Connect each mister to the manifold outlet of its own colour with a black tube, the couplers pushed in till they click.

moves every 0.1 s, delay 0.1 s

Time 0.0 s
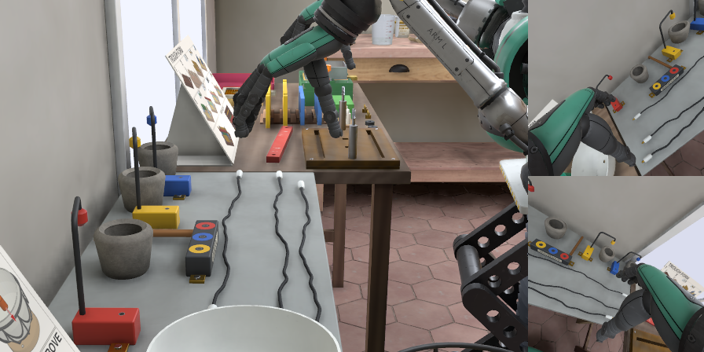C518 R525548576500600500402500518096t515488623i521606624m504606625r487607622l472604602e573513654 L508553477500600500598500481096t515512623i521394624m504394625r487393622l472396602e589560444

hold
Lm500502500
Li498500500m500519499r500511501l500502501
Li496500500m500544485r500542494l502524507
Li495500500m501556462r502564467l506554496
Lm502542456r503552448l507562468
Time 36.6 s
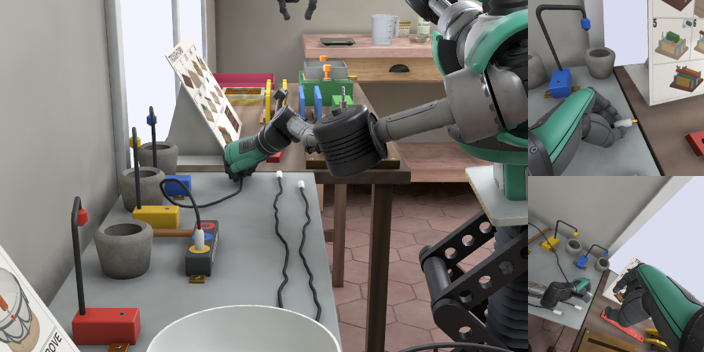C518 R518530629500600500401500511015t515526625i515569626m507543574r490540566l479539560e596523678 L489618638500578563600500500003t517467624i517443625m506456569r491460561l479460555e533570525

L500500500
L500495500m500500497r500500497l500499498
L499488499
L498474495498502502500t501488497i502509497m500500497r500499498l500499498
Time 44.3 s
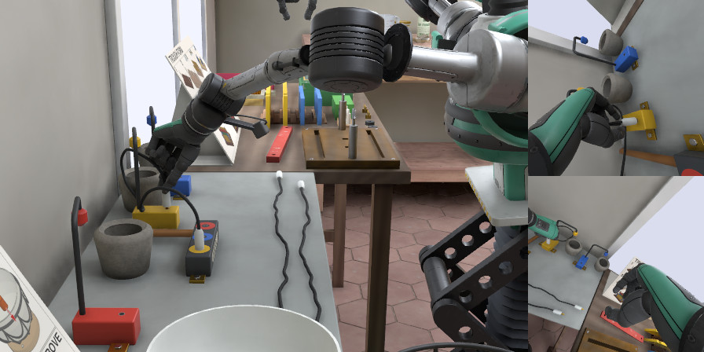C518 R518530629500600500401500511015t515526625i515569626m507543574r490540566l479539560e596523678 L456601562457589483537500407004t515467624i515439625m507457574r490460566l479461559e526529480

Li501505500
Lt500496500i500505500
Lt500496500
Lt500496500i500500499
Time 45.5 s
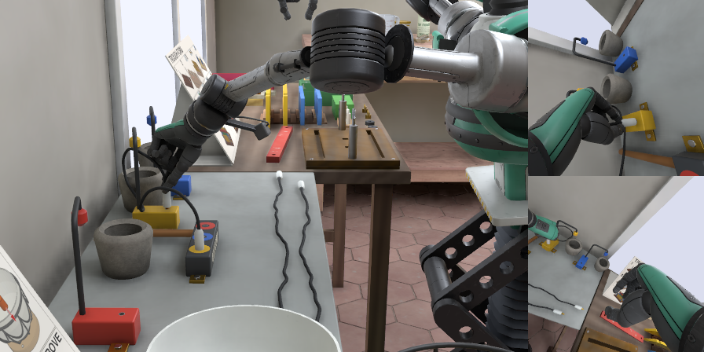C518 R518530629500600500401500511015t515526625i515569626m507543574r490540566l479539560e596523678 L456602562456588484537501407000t514462624i516445626m507456570r490460563l478460557e526530479

L501518497l501500500
hold
L500513496
Lt504491498i502513496r500499499
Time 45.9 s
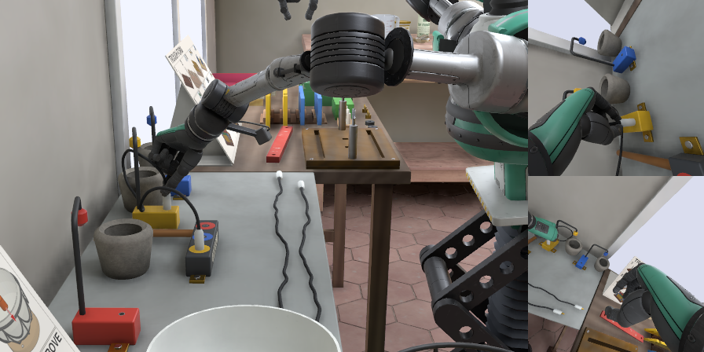C518 R518530629500600500401500511015t515526625i515569626m507543574r490540566l479539560e596524678 L456603563456588484537502407000t512461624i516444626m507456570r490460563l479460557e526531479

Lt504490497i503514495m500500499l500500499
L500510497t504489497i503515495
L500506499t504488496i503517494m500500498r500500499
L500502500t504487495i503518493r500500498l500499499
L500499500
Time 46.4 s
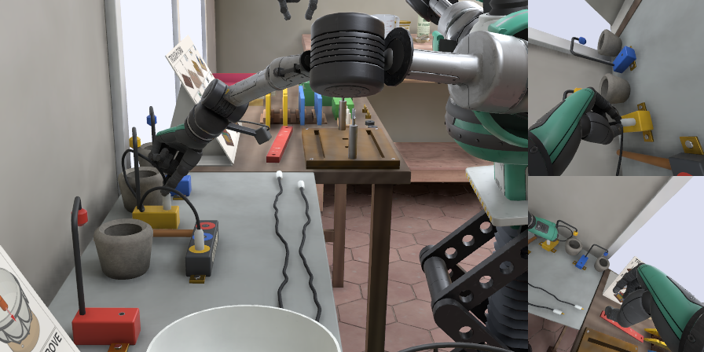C518 R518530629500600500401500511015t515526625i515569626m507543574r490540566l479539560e596524678 L456603563456588484537501407000t513461624i516444627m507456569r490459562l478460556e526531480

L500497500t503492498i501512496
Lt502493498i500510496m500500501r500500501l501500500
hold
Li502510497l501501501
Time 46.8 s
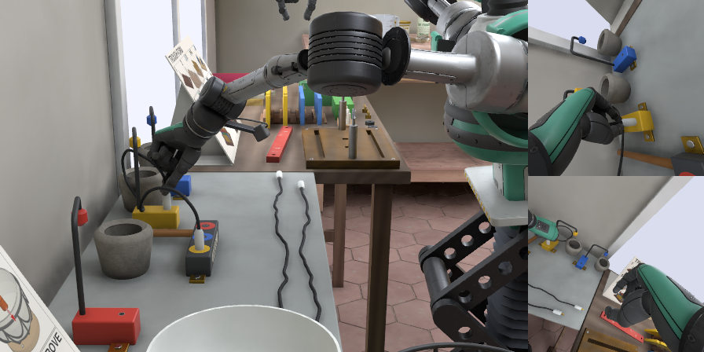C518 R517530629500600500401500511015t515526625i515569626m507543574r490540566l479539560e596524678 L456602563457589483537500407000t514461624i516445626m507457569r490459561l479460555e526530480

Lt501491497i502511496
Lt501493498i501509497m500500501r500500501
Lt501501499i500500498m500500503r500500502l500500502
Lt500510500i499490499m500500504
Lt500512500i499487499m500500504r500500502
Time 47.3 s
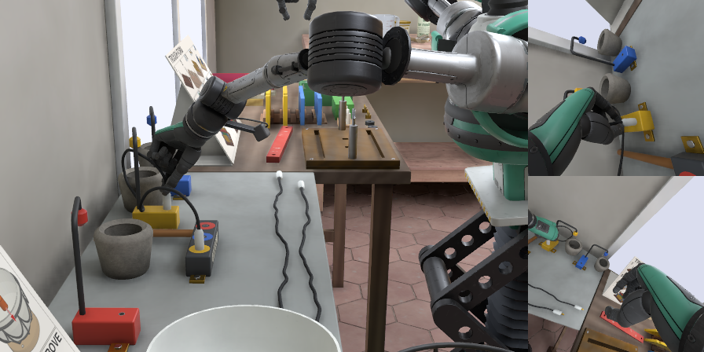C518 R517530629500600500401500511015t515526625i515569626m507543574r490540566l479539560e596523678 L456602563457589483537500407000t515464624i516444625m507457572r490459563l479460557e526530480

Lt500512500i499487500r500500502l500500502
Lt500506500i499494500r500500502
hold
Lr500501501l500501501
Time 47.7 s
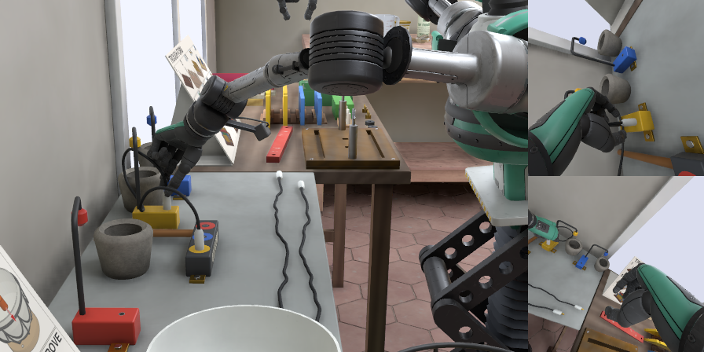C518 R518530629500600500401500511015t515526625i515569626m507543574r490540566l479539560e596523678 L456602563457589483537500407015t515475624i515432625m507457574r490459565l478460559e526530480

L506496502r500501501
L515489506r500501501
L525479511e504483498
L532471514501499500500
L533467514504496497500
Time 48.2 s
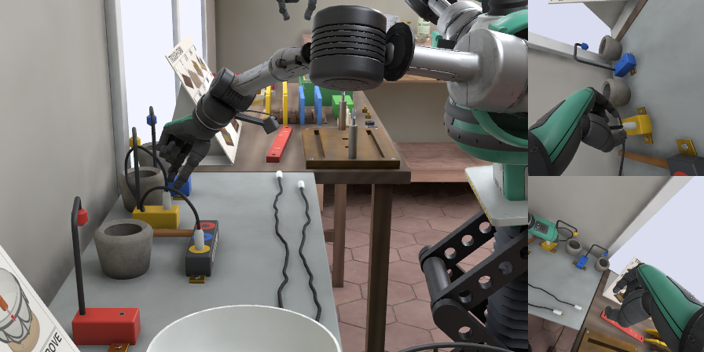C518 R517530629500600500401500511015t515526625i515569626m507543574r490540566l479539560e596524678 L462598565457589483537500407016t515475624i515432625m507457574r490460566l478461560e527527479

L529467512508492494500
L525470510511489492500
L523471510512488491500
L523473513512488491500e504491497
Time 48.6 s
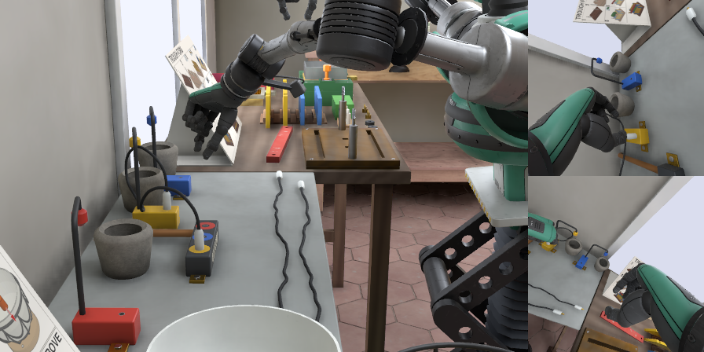C518 R518530629500600500401500511015t515526625i515569626m507543574r490540566l479539560e596524678 L476583571466593489548508413016t515475624i515432625m507457574r490460566l478461560e530520475

L524476517512488492500e503490501
L525484521512488492500e500494506
L524493525512488491500e497499510
L522500529512488491500
